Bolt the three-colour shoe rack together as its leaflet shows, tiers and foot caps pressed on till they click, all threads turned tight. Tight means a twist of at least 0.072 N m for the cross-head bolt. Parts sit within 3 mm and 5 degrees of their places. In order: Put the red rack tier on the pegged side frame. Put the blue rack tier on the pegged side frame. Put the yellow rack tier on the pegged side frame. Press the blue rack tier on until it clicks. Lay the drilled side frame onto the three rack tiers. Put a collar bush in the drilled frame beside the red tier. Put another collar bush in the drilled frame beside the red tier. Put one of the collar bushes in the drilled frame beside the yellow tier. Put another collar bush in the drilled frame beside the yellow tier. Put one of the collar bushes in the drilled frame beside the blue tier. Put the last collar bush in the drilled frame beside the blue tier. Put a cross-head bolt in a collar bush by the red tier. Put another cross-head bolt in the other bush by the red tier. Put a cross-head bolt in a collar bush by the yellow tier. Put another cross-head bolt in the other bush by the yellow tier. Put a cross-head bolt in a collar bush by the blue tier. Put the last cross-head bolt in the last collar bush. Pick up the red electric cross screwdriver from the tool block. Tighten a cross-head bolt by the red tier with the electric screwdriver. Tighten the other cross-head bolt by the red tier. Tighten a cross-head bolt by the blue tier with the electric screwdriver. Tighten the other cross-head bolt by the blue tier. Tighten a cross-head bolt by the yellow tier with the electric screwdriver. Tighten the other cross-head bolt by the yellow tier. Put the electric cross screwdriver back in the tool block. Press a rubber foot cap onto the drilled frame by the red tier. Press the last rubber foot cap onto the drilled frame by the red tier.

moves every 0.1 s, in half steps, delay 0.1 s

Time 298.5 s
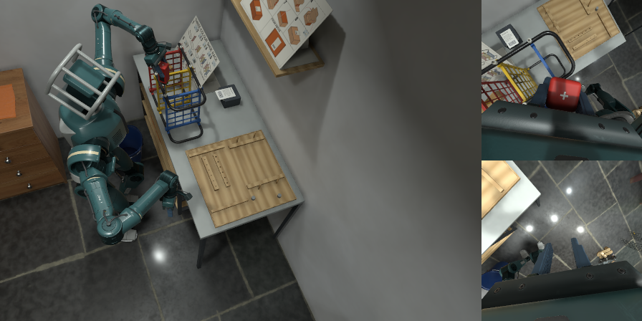C559 R473888401504596474491474404036e426826356 L452834556539591485465500406042e375805610

L502504499500502500500
hold
hold
hold
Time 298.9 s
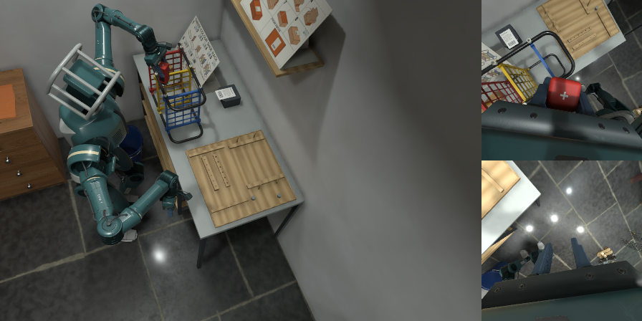C559 R473888401504596474491474404036e426826356 L452834556539591485464500407042e375805610

L502504499500502500500
hold
hold
hold
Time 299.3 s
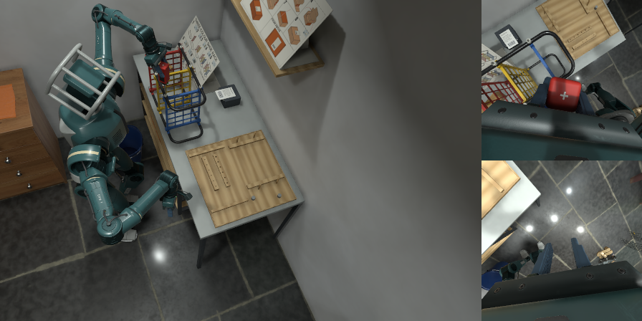C559 R473888401504596474491474404036e426826356 L452834556538591485463500407042e375805610

L500504500500502500500
hold
hold
L503506501500502500500
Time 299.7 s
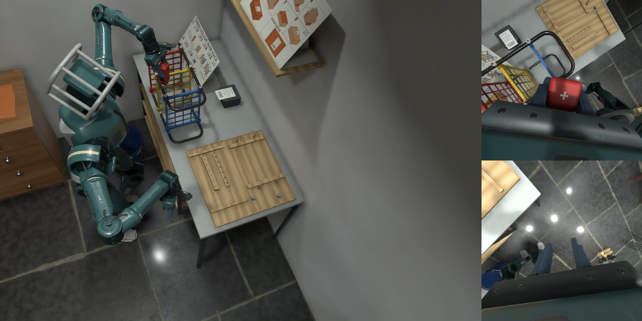C559 R473888401504596474491474404036e426826356 L452834556538591484462500407042e375805610

hold
hold
hold
L500504500499502498500
